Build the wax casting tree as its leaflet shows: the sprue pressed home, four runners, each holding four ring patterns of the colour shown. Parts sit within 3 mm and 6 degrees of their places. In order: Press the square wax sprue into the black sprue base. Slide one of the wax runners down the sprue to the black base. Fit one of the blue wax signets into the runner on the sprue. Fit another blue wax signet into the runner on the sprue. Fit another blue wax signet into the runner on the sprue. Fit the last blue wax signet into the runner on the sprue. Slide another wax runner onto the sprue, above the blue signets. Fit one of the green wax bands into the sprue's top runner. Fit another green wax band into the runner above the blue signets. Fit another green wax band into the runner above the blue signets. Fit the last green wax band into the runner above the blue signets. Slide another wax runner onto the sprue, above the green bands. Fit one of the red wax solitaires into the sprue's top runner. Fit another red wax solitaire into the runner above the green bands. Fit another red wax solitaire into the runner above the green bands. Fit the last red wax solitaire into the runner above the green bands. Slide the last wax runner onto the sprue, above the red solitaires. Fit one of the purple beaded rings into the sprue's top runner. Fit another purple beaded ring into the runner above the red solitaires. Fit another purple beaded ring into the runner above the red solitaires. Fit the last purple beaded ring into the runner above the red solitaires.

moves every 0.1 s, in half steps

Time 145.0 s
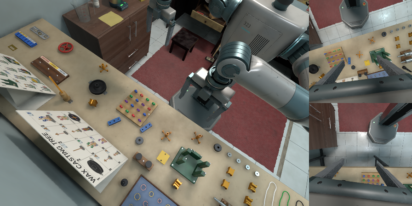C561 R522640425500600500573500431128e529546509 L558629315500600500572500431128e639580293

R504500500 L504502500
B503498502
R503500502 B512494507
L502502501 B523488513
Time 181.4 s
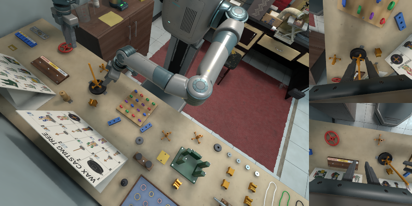C561 R407661416489598485581500442035e409604512 L455679374452588505490500401035e563617332

R634534404 L610396426499470492500
R635532402 L616402422499468492500
R635534402 L622416418501468490500
R634534401497500500500 L629432413502466491500
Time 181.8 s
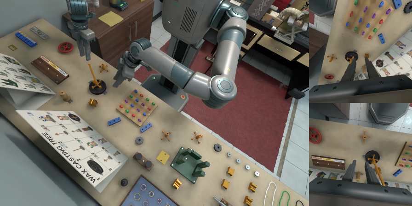C561 R427666400489598485581500442035e408608492 L472664362455589497507500400035e578605324

R634534401e521526342 L633448408502466491500
R634532401 L637460406502466491500
R635532402 L640472403502468491500
R635532402499498502500 L642478403502468491500
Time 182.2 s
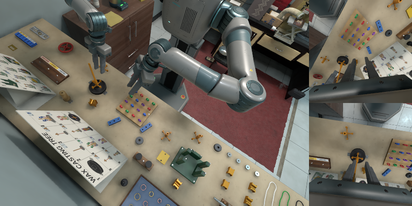C561 R448672384488598484581500441035e412611468 L493656347460591490525500403035e599599319

R635532402 L641480402502468491500
R635532402 L641480405502468491500
R634532404497500500500 L640482403504468493500
R632532403 L638482405504468493500e620492513
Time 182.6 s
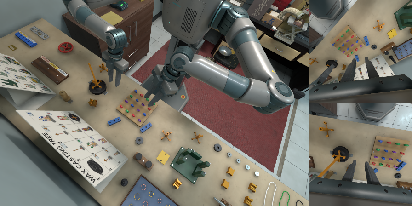C561 R469677368488598484581501442035e422615444 L515653331466593485542500409035e621597319

R633532403 L638482405504468493500
R633534403497500500500 L638480405504466493500
R633534403 L638480405504466493500
R633534405496500502500 L637480406504468493500
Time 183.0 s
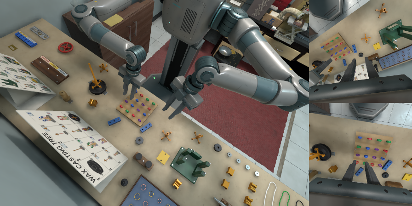C561 R490682352487598483581501442035e438619423 L537650315472594481557501418035e642596323

R625536409 L637482406504468493500
R613540420 L637482406504468493500e575496529
R586554439 L636480408505468494500
R554570462 L633480408505468494500
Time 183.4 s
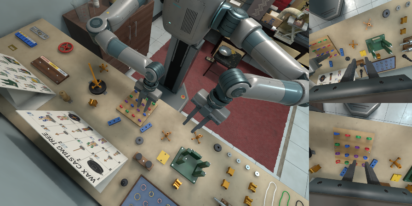C561 R509688338486598483581501442035e455622408 L559647299479596480571501429035e658595329

R526580482 L622482418504470495500
R507582495 L602486432502476494500
R502564501 L571488453501482496500
R499542504 L540494474
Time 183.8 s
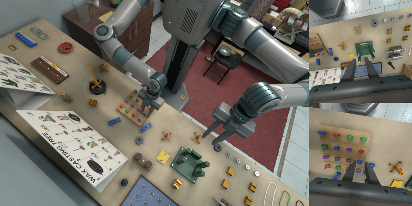C561 R512701335487597482581501442035e460629407 L577645287484596479580501440035e667596334

hold
hold
R500502503
hold
hold
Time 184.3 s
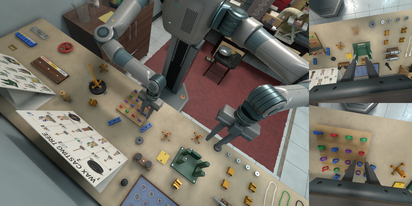C561 R512703335487597482581500442035e460630407 L579644285485597479581500442035e668596334

hold
R499500504
R498500506 L495498506
R496500507
L495498506
hold
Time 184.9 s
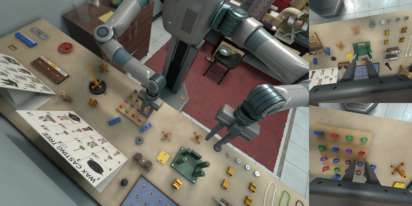C561 R511703335487597482581500442035e459630408 L578644285485597479581500442035e668596334

hold
hold
R500502503500500500465
hold
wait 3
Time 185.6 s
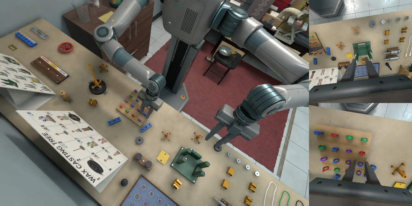C561 R511703335487597482581500442032e459630408 L578644285485597479581500442035e667596334

hold
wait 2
R500496506
R500474506
R500446506
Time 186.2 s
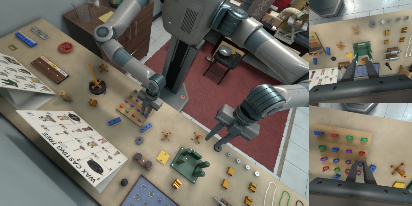C561 R511702335487597482581500442021e459630408 L578644285485597479581500442035e667596334

R494422510
R484414518
R461432540
R434458562
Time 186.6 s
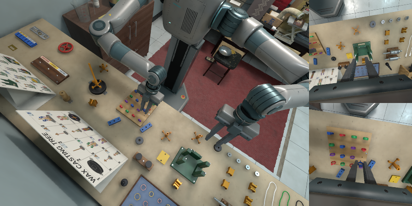C561 R509690338487597481581500442021e455622408 L578644285485597479581500442035e667596334

R409480585498500499500e407502576
R393492601e396510595
R387498609500498497500
R384500612
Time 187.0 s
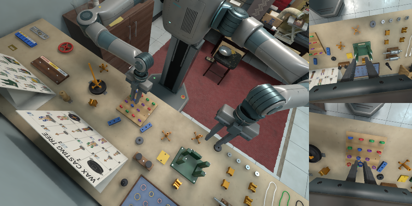C561 R494687352488597480582498442021e439622422 L578644285485597479581500442035e667595334

R384500612501500498500
R381500612
R380502611501500498500
R378502609500500497500
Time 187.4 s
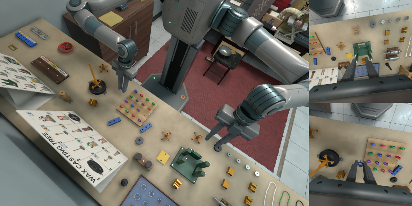C561 R475687369489597480582498442021e423621444 L578644285485597479581500442035e668596334

R375502604
R372502596
R375504583
R383506566500502500500
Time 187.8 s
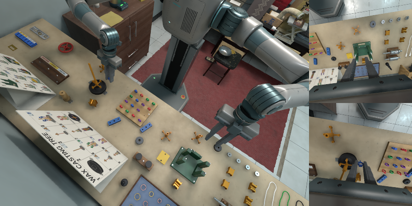C561 R455687384490597480582496443021e413619468 L578644285485597479581500442035e668596334

R405514538
R428520510
R459520496
hold
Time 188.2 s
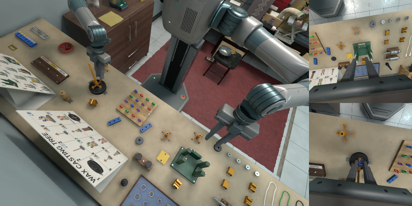C561 R441690388490597480581496442021e410619479 L578644286485597479581500442035e668596334

hold
hold
hold
hold
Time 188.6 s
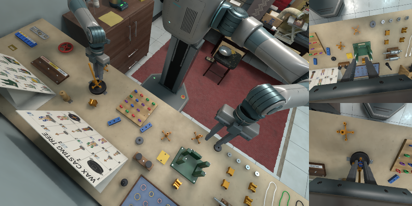C561 R441690387489597480581497442021e410619479 L578644285485597479581500442035e668596334

R502506501497500497500
R502510501
R502512501497500497500
R500510503
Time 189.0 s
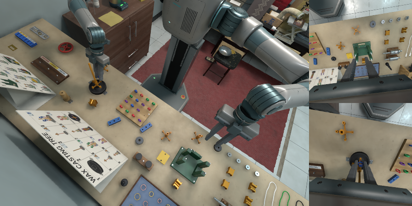C561 R441692387491597478581495442021e410620480 L578644285485597479581500442035e668596334

R500508503498500499500
hold
R502506504
R503506503
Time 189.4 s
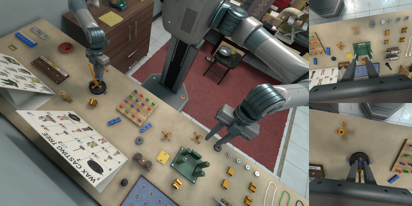C561 R441692387491597478581494442021e410621480 L578644285485597479581500442035e668596334

R503508503
R503508503
R502510504
R502510504
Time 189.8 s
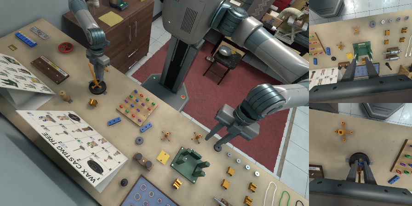C561 R441694387491597478581494442021e410621480 L578644285485597479581500442035e668596334

hold
hold
R500502503
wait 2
R500502503500500500514
